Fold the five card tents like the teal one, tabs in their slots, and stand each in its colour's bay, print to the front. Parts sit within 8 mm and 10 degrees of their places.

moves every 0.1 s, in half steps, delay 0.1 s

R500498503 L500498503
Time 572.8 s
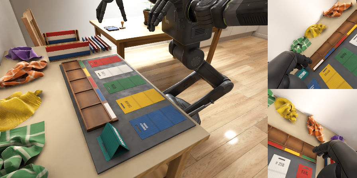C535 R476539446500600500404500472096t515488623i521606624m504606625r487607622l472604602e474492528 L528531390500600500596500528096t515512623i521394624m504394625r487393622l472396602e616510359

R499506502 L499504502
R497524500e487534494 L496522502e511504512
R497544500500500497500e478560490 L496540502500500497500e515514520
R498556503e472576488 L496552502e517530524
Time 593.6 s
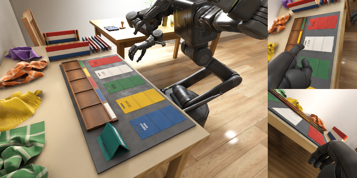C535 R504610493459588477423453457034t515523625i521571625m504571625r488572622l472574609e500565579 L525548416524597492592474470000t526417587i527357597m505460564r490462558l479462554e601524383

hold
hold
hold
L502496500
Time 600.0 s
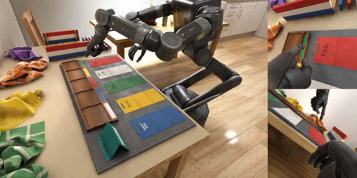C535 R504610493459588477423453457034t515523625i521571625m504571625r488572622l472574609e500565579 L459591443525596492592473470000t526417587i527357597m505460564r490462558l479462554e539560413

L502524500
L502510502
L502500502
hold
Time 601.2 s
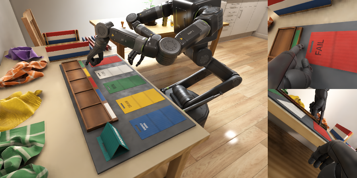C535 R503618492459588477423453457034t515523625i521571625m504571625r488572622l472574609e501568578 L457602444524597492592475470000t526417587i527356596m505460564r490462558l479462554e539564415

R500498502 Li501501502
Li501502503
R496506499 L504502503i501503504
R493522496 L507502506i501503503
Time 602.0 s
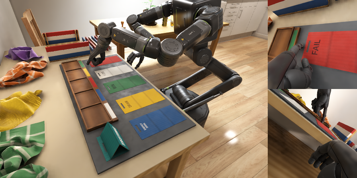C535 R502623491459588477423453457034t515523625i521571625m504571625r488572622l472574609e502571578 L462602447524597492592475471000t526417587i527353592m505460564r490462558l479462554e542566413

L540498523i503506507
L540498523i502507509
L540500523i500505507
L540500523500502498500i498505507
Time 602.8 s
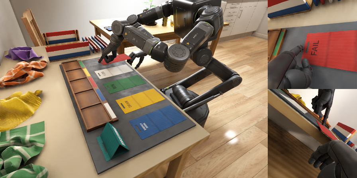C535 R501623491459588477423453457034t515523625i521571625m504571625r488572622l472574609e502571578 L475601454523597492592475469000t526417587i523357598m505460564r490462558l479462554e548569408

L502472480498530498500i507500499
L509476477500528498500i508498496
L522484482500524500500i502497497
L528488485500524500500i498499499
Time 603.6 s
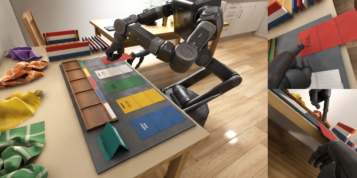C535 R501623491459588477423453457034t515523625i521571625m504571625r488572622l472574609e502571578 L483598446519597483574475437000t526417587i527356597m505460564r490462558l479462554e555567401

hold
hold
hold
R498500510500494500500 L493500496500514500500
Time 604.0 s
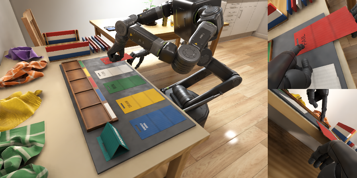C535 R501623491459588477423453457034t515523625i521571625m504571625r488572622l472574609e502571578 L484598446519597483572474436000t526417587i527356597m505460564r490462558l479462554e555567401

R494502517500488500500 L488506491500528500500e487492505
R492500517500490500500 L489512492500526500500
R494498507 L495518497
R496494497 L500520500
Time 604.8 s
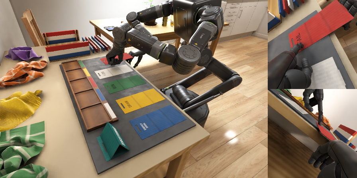C535 R499619492460588475425453453034t515523625i521571625m504571625r488572622l472574609e500566582 L482603443514597483563478426000t526417587i527351590m505460564r490462558l479462554e556568401

R495434497e489462502 L507516497i500511513
R487420493e487452501 Li500513515
R478412487e485446501
R465410480m500501500e486440499 L507512497491500492500i500513514
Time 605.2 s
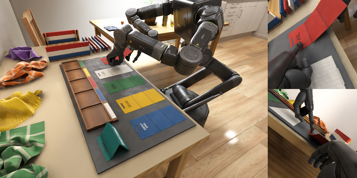C535 R496606491460588475425453453034t515523625i521571625m504571625r488572622l472574609e498557583 L482604443513598484563479425000t526417587i527353592m505460564r490462558l479462554e557568400

R457416473e489442496 Li500513514
R444426464m500501501e491446492
R435434458e493450486 L507514497i500513514
R428448454e495462483 Li500513514
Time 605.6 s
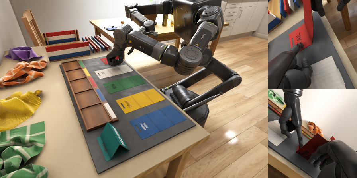C535 R485591483460588475425453453034t515523625i521571625m504572626r488572622l472574609e496546581 L482603443513598484563479425000t526417587i527353593m505460564r490462558l479462554e557568400

R424458453m499500500e496472479
R424472453m499500499e497482475
R429482457e498488473
R438494463m500500498e499498473 Li499513514
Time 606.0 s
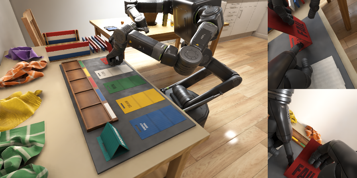C535 R470586474460588475425453453034t515523625i521571625m503571625r488572622l472574609e495542576 L482603443513598484563479425000t526417587i527353593m505460564r490462558l479462554e557568400

R451504469500500500500m501500499e499502475
R464514478503500495500m501500500
R475518484507500487500i500501500
R482518490512500480500m500500501 Li499513514
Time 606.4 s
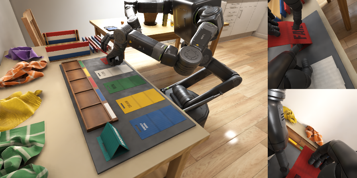C535 R464588470464590477423457452033t515523625i521570625m504571625r488572622l472574609e495542571 L482603443513598484563479425000t526417587i527353592m505460564r490462558l479462554e557568400

R489518496515500477500i500504501
R492516498518500473500i501504501
R496514499518500471500i500501500m500501501
R498510500519500467500i500498500e504478472
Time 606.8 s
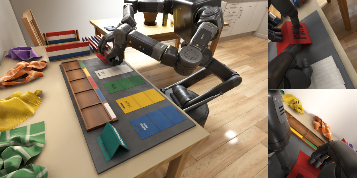C535 R462592469480597488418477448035t515523625i521574626m504571625r488572622l472574609e496539567 L482603443514598484563479425000t526417587i527353592m505460564r490462558l479462554e557568400

R502508500519500469500t500499500m500501502e504480470
R507500506516500475500t501499500e503482476
R516500510512500482500m500499501
R523496515504500493500m500498499
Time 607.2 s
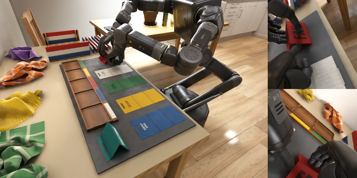C535 R464593470497600499415497447035t515522625i521572626m504573627r488572622l472574609e496536563 L482603443513598484563479425000t526417587i527353592m505460564r490462558l479462554e557568400

R527500518500500500500i500499499m500497497 Li500513514
R514508511500500500500t499501500i500498498m500498497
R496516499503500495500m500499497
R480520488510500484500
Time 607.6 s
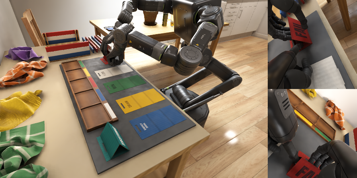C535 R466595472500600500415500447033t515523625i521570624m504570623r488572622l472574609e496536564 L482603443513598484563479425000t526417587i527353593m505460564r490462558l479462554e557568400

R477518485513500478500m500501500
R482506488506500489500i499501502m500501502
R491496496497500505500t501502499i499500502 Li499513514
R498490502491500514500t502507499e497490514
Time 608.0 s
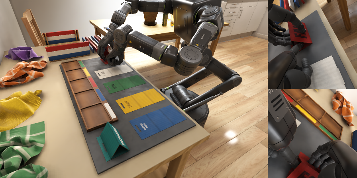C535 R464597470507600504416508447039t514518625i520571626m504571625r488572622l472574609e497538559 L482603443513598484563479425000t526417587i527353593m505460564r490462558l479462554e557568400

R501486504491500514500t504511498i501500500
R502488502t504516497
R500488502497500505500t504518496 L507514497
R500484500t502518496 L504512499495500497500
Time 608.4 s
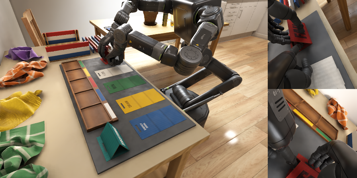C535 R464595470501600500416501446034t516522624i521571626m504571625r488572622l472574609e496536561 L482603443513598484563479425000t526417587i527353593m505460564r490462558l479462554e557568400

R500472500t501517497 L504512501500500500500i500513514
R505452505494502509500t499512499 L504512503504500503500i502514514
R511436508490500516500t496501501 L503512505505500505500i504513513
R511448508491500514500t495489503 L504508503502500502500i505512512
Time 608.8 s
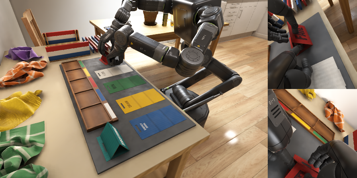C535 R465586470494600496416493447021t515535623i521571626m504571625r488572622l472574609e496532564 L481604444508599491565488425000t526417587i526358599m505460564r490462558l479462554e560570399

Rt498486502 Li505511509
R502496502t501490501 Li505507505
Li501501500
Rt501498500 Li497496496
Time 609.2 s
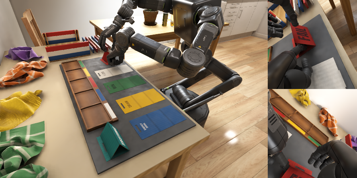C535 R465585470493600495416491447033t515523624i521571626m504571625r488572622l472574609e496531565 L481604444508599491565488425000t526417587i531360600m505460564r490462558l479462554e560570399

Li493493493
R516488512496500507500 L504502501498500498500i489495494
R541470529488500518500e500482541 L504494501502500502500i488497496
R568466545482500527500 L509484494i492500500
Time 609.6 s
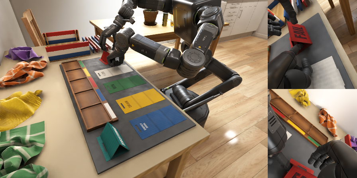C535 R468583472488599493416486447034t515522625i521571626m504571625r488572622l472574609e496530569 L482605444508599491564488424000t526417587i521354593m505460564r490462558l479462554e561570399

R588480557481500531500 L520478484502500502500i502502503
R596510561481500531500 L529476467496500497500i507503504
R597536561481500531500e498542538 L538472455491500492500i508502503
R594556559484500525500e497556524 L522468455488496489500i505501501
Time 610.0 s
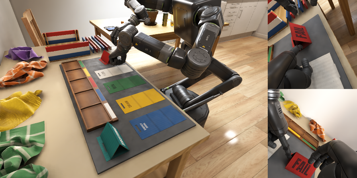C535 R484582483467592480422461451034t515522625i521571626m504571625r488572622l472574609e496533580 L487600438509599490564487424000t526417587i524356596m505460564r490462558l479462554e565568395

R585568553488500516500e498564510 L485472464488488489500
R576578538494506509500e497572483 L446478476490478490500
R564578516497514504500 L419480485490470490500
R556568495500520500500 L410482502493468492500
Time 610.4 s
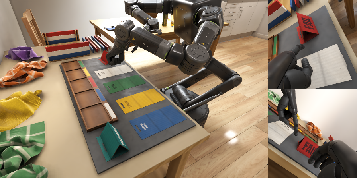C535 R499596490459588476424452456034t515522625i521571626m504571625r488572622l472574609e496546577 L479596432517597485572477434000t526417587i526357597m505460564r490462558l479462554e557564398

R549558490502520498500 L409490526495468495500
R536540493502516500500 L411496547496470499500
L414498560498472502500
L425500556500476502500
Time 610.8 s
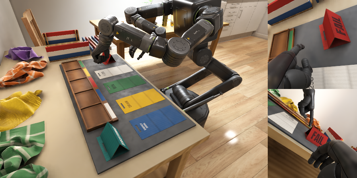C535 R506605489456588481419452465034t515522625i521571626m504571625r488572622l472574609e497557566 L460595440523596487584473452000t526417587i526357597m505460564r490462558l479462554e542561411

L444500543500482502500
L466502528500488502500
hold
L499498504500498502500
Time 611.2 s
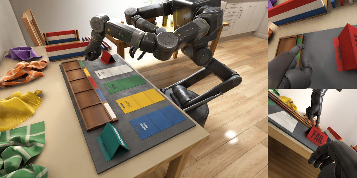C535 R506605489457588481419453464034t515522625i521571626m504571625r488572622l472574609e497557566 L454595445524597489587474459000t526417587i526357597m505460564r490462558l479462554e535559418

hold
L502498502
B500501501
B496509510
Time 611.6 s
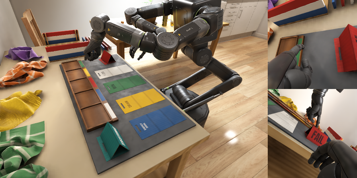C535 R506605489457588481420453464034t515522625i521571626m504571625r488572622l472574609e497557566 L454595445523597489587474459000t526417587i526357597m505460564r490462558l479462554e535559418

B490522524
B484535538
B482540542
B484534536
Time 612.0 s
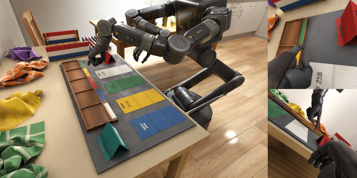C535 R519604466459588477424453456034t515522625i521571626m504571625r488572622l472574609e502557545 L472595416524597492591474468000t526417587i526357597m505460564r490462558l479462554e553559401

B491520521
hold
hold
hold
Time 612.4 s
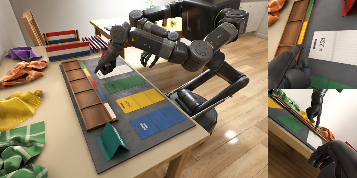C535 R521605463460588476424453455034t515522625i521571626m504571625r488572622l472574609e504557538 L475595413525597492592474470000t526417587i526357597m505460564r490462558l479462554e560559396

hold
hold
hold
hold
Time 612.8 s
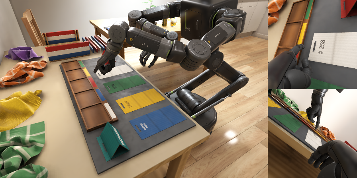C535 R522604461459588476425453454034t515522625i521571626m504571625r488572622l472574609e504557537 L476595411524597492592474470000t526417587i526357597m505460564r490462558l479462554e560560395

hold
hold
hold
R501522503 L494514504
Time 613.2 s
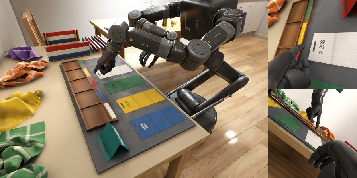C535 R522605462459588476425453454034t515522625i521571626m504571625r488572622l472574609e504557537 L476595412525597492592474470000t526417587i526357597m505460564r490462558l479462554e560560395

R499546502 L487530506
R494570498 L487538508
R489574496e515558518 L493526508
R489566494e516566527 L504514508
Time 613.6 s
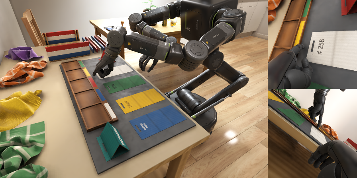C535 R520618461459588476425453454034t515522625i521571626m504571625r488572622l472574609e506565538 L474601413525597492592474470000t526417587i526356596m505460564r490462558l479462554e559562397

R491548497e515560529 L512504508
R491528495e511536518 L524502515i502501501
R492514497 L533500520i504502503
L541498523i505504505
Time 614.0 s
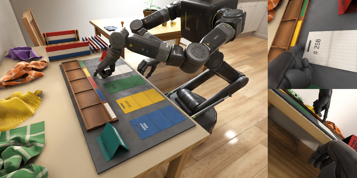C535 R519623460459588476425453454034t515522625i521571626m504571625r488572622l472574609e508573542 L477602415524597492592475470000t526417587i526355595m505460564r490462558l479462554e562564395

L543500523i505506507
L541500523i504508508
L541500523i501507507
L542502525i499505505
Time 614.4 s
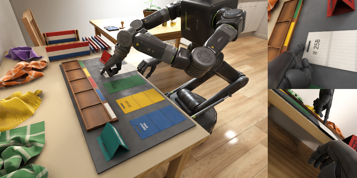C535 R519624460459588476425453454034t515522625i521571626m504571625r488572622l472574609e508573542 L484602419523597492592476470000t526417587i529358598m505460564r490462558l479462554e567566391

L543502523i497505504
L543502523i497503503
L540498520499504496500i498503503
L521486505499516496500i501501502
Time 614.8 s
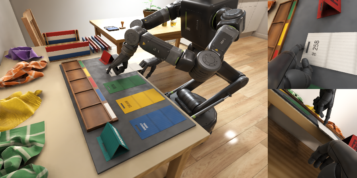C535 R519624460459588476425453454034t515522625i521571626m504571625r488572622l472574609e508573542 L493601423523597492592475469000t526417587i523357597m505460564r490462558l479462554e572569389

L503474486499528497500i504501502
L502472477499530497500i507500500
L515480480501526498500i503498498
L527486484500524500500i500498498
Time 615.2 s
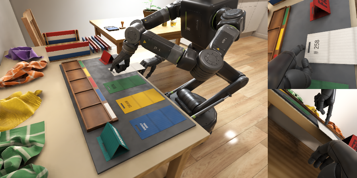C535 R519624460459588476425453454034t515522625i521571626m504571625r488572622l472574609e508573542 L493598420523597488585474454000t526417587i529358598m505460564r490462558l479462554e572566387

L531488485500524500500i498499499
L536496483500530500500i498500500
L538504481500532500500
L528506486500524500500
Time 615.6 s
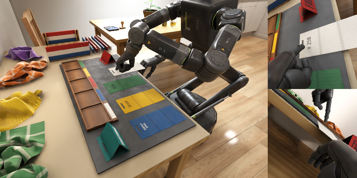C535 R519623460459588476425453454034t515522625i521571626m504571625r488572622l472574609e508573542 L500597416520597484575475439000t526417587i527357597m505460564r490462558l479462554e577566384

hold
L502498501
hold
hold
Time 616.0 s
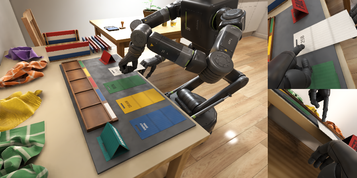C535 R519624460459588476425453454034t515522625i521571626m504571625r488572622l472574609e508573542 L501598415519597483572475435000t526417587i527356597m505460564r490462558l479462554e578566383

R501498496 L491500490500516500500
R501498492 L480506478500530500500
R499498491 L477512480500532500500
R495496496 L483518488498524499500
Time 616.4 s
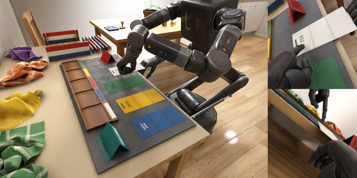C535 R518624459459588476425453454034t515522625i521571626m504571625r488572622l472574609e509573541 L498599411517597481562475426000t526417587i527356597m505460564r490462558l479462554e575566385

R494494498 L493520495
R492492497 L501520496e503502499
R492480497 L508522494i499500500
R492464497 L510524491498500499500i500500499
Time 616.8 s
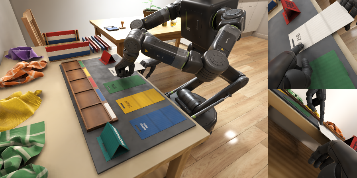C535 R517621458459588476425453454034t515522625i521571626m504571625r488572622l472574609e508572541 L497603410514597481558476422000t526417587i527352592m505460564r490462558l479462554e575566385

R494446498e487468500 L509522493
R494434498e485462499 L505516498i500504505
R487422494e484454499 Li499512515
R476412490e483450500 Li500512515
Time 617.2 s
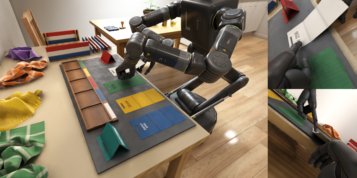C535 R516611457459588476425453454034t515522625i521571626m504571625r488572622l472574609e506565541 L498604409513597482558478422000t526417587i527350588m505460564r490462558l479462554e577567384

R464410481500502500500m500501501e483446500 Li500512515
R453416475e487448500 Li500513514
R443426468500502500500e489452501 Li499513514
R432436464e491456501 Li499513514
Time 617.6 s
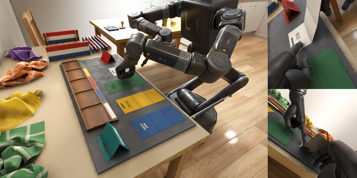C535 R507595452459588477424453455034t515522625i521571626m504572626r488572622l472574609e503555541 L497603409512598483558479421000t526417587i528353591m505460564r490462558l479462554e577567384

R423448459498502499500e494462498 Li499511513
R420458457m500499499e498472495 Li499510512
R423472459500502500500e499480489
R426480462499502502500m500499498e501488485 Li498511513
